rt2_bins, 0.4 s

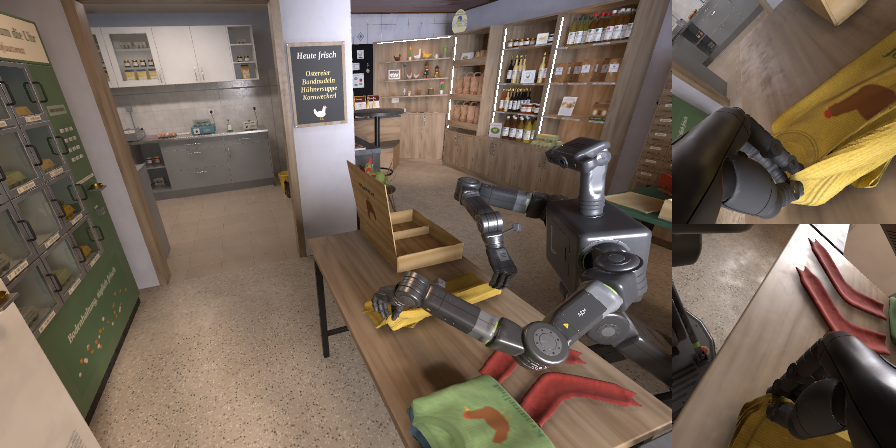R 288 53 860, 4 -10 -99, -45 89 -11, 0, tips 15 35 125, 23 49 125, 3 51 126, -13 47 122, -28 49 109. L 649 268 859, 9 -8 -99, -54 83 -11, 0, tips 17 -32 125, 26 -47 125, 4 -49 126, -12 -47 122, -28 -68 109. Base. Camera 596 1067 1543, 24 -88 -42, -97 -24 -6

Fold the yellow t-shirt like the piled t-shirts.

0 121 142 112 125 125 129 255 128 128 128 128 128 128 128 128 128 128 128 128 128 128 128 120 142 112 122 129 126 255 128 128 128 128 128 128 128 128 128 128 128 128 128 130 128 128 128 128
